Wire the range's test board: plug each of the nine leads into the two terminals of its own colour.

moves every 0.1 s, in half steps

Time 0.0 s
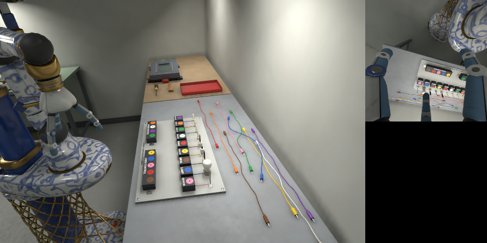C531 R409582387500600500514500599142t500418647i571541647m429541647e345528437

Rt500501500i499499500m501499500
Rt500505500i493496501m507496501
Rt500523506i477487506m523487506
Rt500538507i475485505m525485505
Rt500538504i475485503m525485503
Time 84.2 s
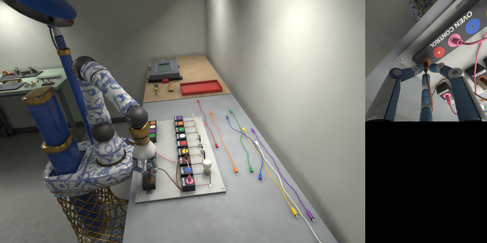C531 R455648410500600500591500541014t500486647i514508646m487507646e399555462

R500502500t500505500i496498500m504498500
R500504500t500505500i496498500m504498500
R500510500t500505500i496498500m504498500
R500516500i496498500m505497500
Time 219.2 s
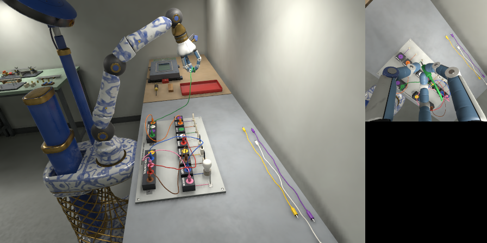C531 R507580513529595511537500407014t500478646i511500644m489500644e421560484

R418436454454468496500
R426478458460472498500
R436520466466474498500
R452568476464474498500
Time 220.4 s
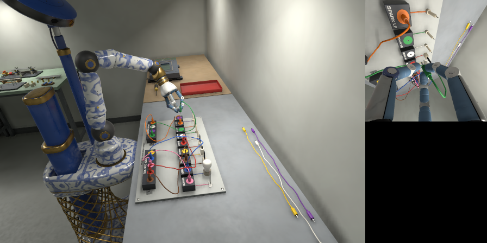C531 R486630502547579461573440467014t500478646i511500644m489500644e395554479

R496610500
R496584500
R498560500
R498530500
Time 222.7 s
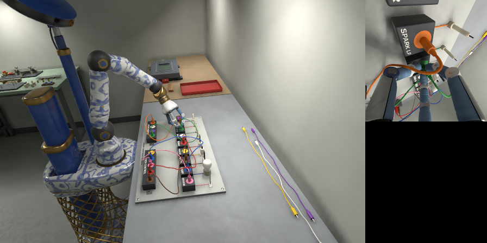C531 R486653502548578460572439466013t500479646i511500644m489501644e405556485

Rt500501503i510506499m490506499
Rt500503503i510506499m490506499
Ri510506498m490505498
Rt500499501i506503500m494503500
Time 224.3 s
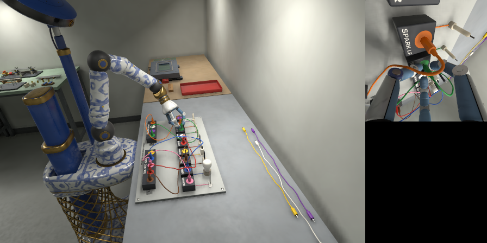C531 R486653502545581462573442464025t500482648i521506643m479506644e405556484

R506482494530502536500
R508476492536500542500i499500500m501500500
R510476492540500544500i497502502m502502502
R512480494538500542500i497503502m503503502
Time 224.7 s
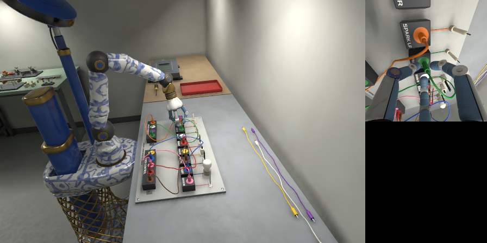C531 R486650502523595480584470455028t500478650i521506644m480506644e406555481

R510486496530500534500i497503502m503502502
R508490496522500526500
R502494498512500514500i498501501m502501501
hold
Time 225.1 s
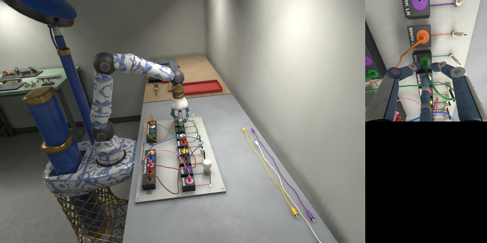C531 R487647501500600500588500452025t500478650i518509646m483509646e413557480

hold
hold
R500502500t500511497i498499500m503498500
R498502500t500513497i496498500m505497500
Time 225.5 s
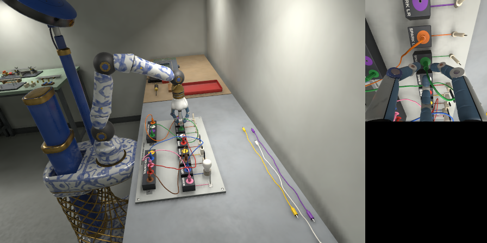C531 R487647501500600500588500452024t500478650i517509647m483510647e413557480

R498502500t500511498i496498500
Rt500507499i496498500m505497500
R500502500t500506500i496497500m505497500
R500504500500500502500t500505500i496497500m505497500
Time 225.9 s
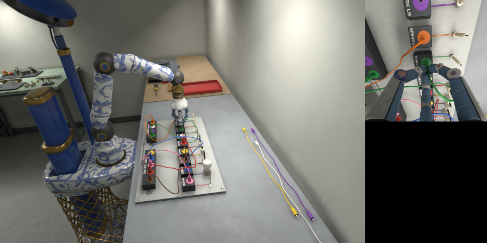C531 R487648502500600500588500452006t500493647i512507647m490506647e413557480

R500510500t500500499i495497500m505497500
R500518500t500501499i499500499m502499499
R500524500t500514492i483491489m517490488
R500528500t500510496i489494493m511494493
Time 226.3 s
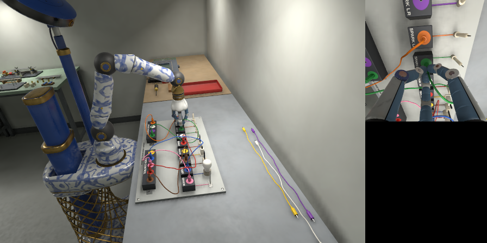C531 R487649502500600500588500452001t500495646i510505646m492504646e414557480

Rt500507497i492496496m508496496
R502524500
R504518498t500507497
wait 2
R504508498t500505498i494498497m506497497
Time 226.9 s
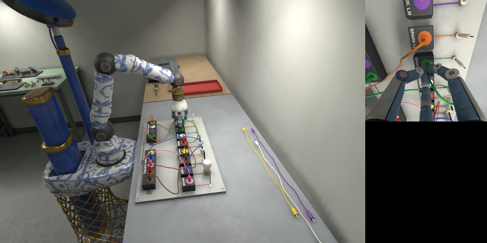C531 R486650502500600500588500452001t500494647i510505646m492504646e414557480

R504502498t500497499i499501499m500501499
R504498498t500489500i505504500m493505500
R504492498t500486500i507506500m491506500
R502464500t500488500i507505501m491506501
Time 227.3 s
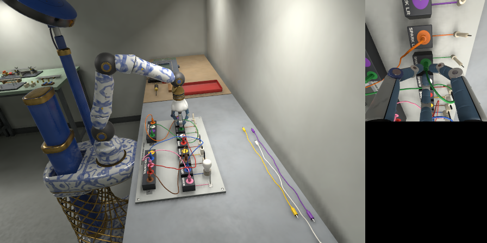C531 R487650501499600500588501452015t500485646i514508646m487507646e414557480

R500432500t500494500m495503501
R500412500t500499500
R500410500
R500442500
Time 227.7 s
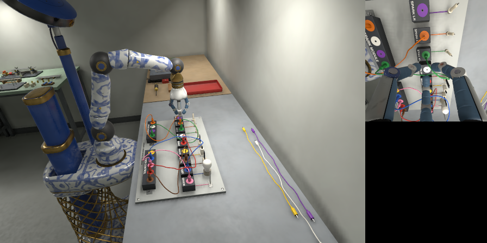C531 R487633501500600500588500452025t500479646i518510647m482510647e410556479

hold
R502498500
hold
B500499500
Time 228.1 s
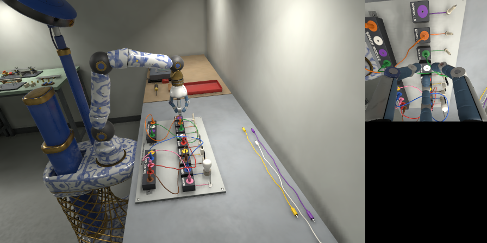C531 R487631501499600500588501452025t500480646i518510647m482510647e409556479

B500493500
B500483500
B500470500
B500459500
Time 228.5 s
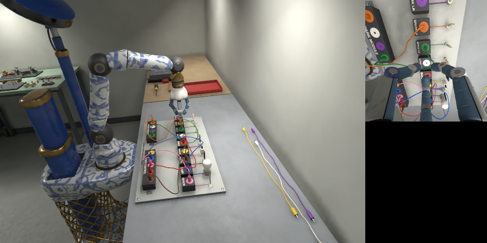C531 R487631495499600500588501452025t500480646i518510647m482510647e410556473

B500451500
R500500498 B500447500
B501445500
B501448500
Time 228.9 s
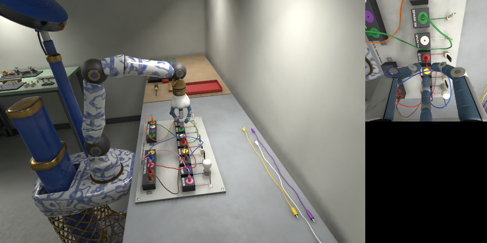C531 R489631473499600500588501452025t500480646i518510647m482510647e412556451

B500454499
B500463499
B500474500
B500487500
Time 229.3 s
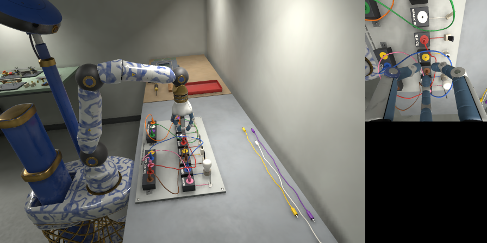C531 R491631457499600500588501452025t500480646i518510647m482510647e414556435

hold
hold
hold
hold
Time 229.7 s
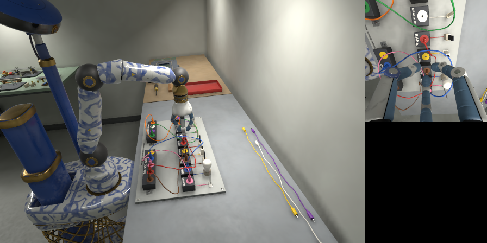C531 R491631456499600500588501452025t500480646i518510647m482510647e414556434

hold
R512484504t500499500m499501500
R528470510502502500500t500495500i504502500m496503500
R558470520510510500500
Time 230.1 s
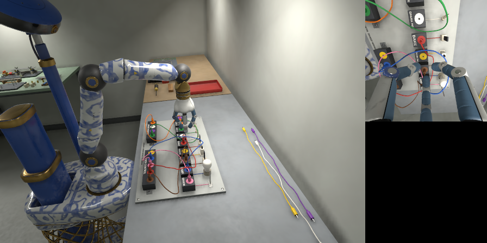C531 R495627458499600501587501451030t500477646i520511647m480512647e416557435

R586476530520520498500
R608486534530534498500
R618494538538544496500m499500500
R622500538546554498500
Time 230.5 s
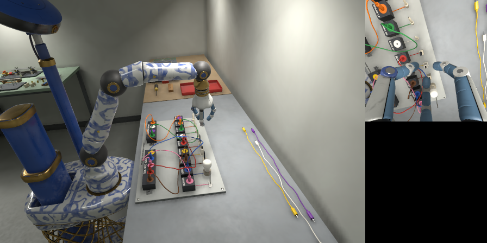C531 R517624466503597523572514432035t500475646i522512647m478513647e433563436

R622504538550560498500
R620508538550564500500
R618512540550564504500
R616520540550566506500
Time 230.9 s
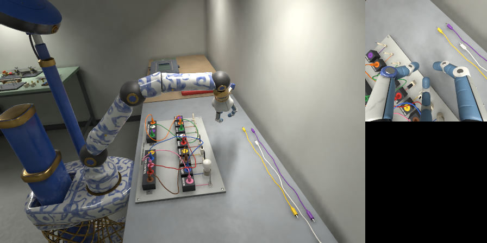C531 R542626475517585551536543417035t500475646i522512647m478513647e449574434

R612528540550566508500
R608538542550566510500
R606552542548566512500
R600570542546562514500
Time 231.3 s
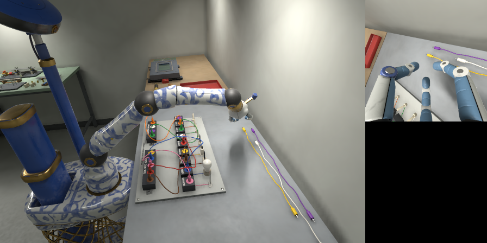C531 R565634485536568564493570429035t500475646i522512647m478513647e460585434

R586582542544558512500
R568590536536550512500
R548588528528540510500
R530574520518526506500
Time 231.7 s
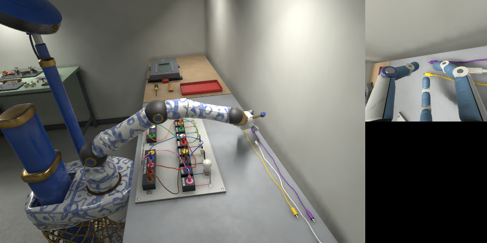C531 R577649491550557565469582452035t500475646i522512647m478513647e468596436

R516558514510516502500
R506532508
R502512502
hold
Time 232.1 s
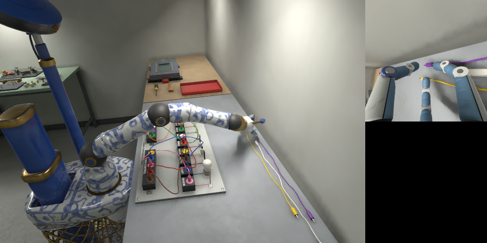C531 R580657493554555564465584458035t500475646i522512647m478513647e469600437

hold
R510498516502500500500
R522500530
R528508538
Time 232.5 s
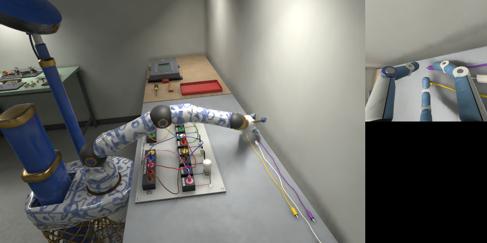C531 R582657496553554565465584458035t500475646i522512647m478513647e471603439

R524514536
R516522524
R508530512
R504530504
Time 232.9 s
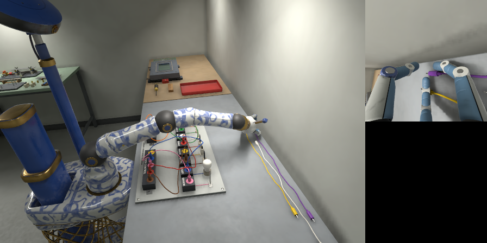C531 R585663501553555565465584458035t500475646i522512647m478513647e474612443

R502528502
R500524500
R500522500
R500518502m497507502
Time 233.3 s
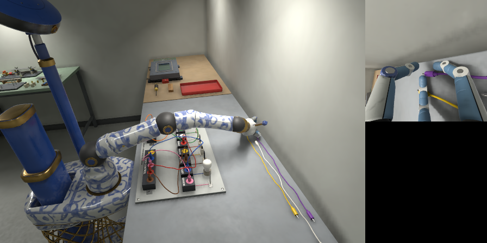C531 R586665501553554565464584459031t500475646i522512647m480503645e474614443

Rm497512502
Rm497515503
Ri500501500m496517503
R498510502498500498500t500499500i501501500m495519503
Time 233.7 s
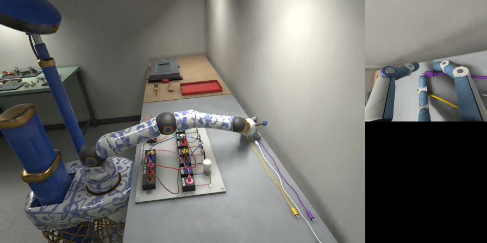C531 R586665501553554565464584459031t500475646i522512647m480503645e475614443

R492492492494502500500m494520503
R482472482490506504500m493521503
R474460474486508506500m493518502
R472458472484508508500m498502500
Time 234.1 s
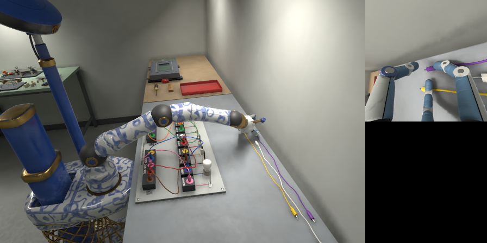C531 R582660497554561558459579455043t500474646i523513647m474524648e471605444

R482474480488506506500m502492499
R492492492m504490499
hold
R500500500
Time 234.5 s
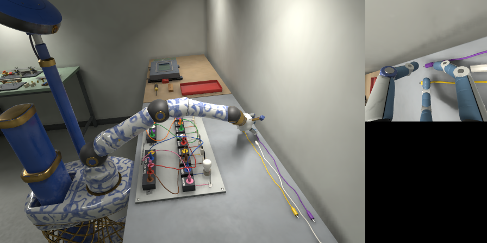C531 R580658495554564555457577453037t500474646i523513647m477514647e468600445

R502498502
R514500512502496502500
R526502522502492502500
R530510526500490502500
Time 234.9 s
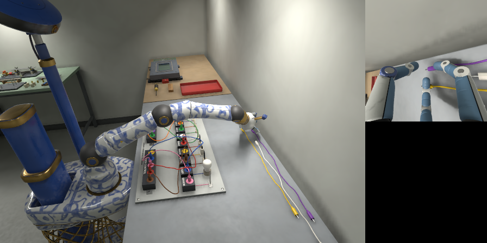C531 R583658497551564557457577452037t500474646i523513647m477514647e471606446

R524518524500490500500
R514526514502494500500
R506528506502496500500
R502526502
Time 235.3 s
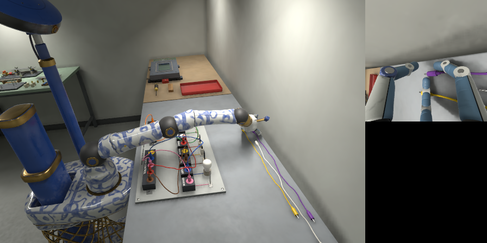C531 R585663501548565560459576450037t500474646i523513647m477514647e476621447

R502524502
R502520500
R500514500
hold
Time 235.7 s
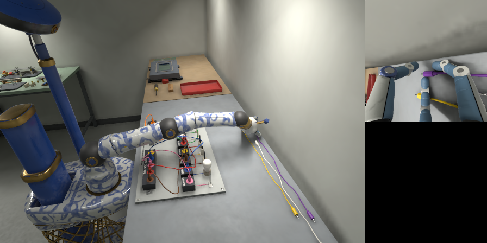C531 R586666501548564560460577450034t500474646i522510646m478510646e476623447

Ri500503501
Ri500504501m500505501
Ri500505501
Ri500506501m500506501
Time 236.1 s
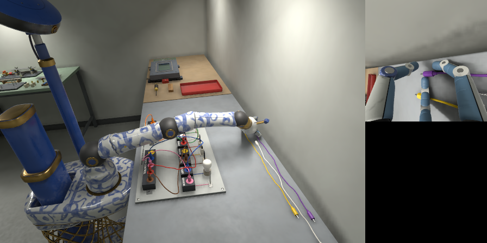C531 R586666501548564560460577450034t500474646i522510646m478510646e476623447

hold
Rt500502500i498502501m502503501
Rt500507500i485494498m515494498
hold
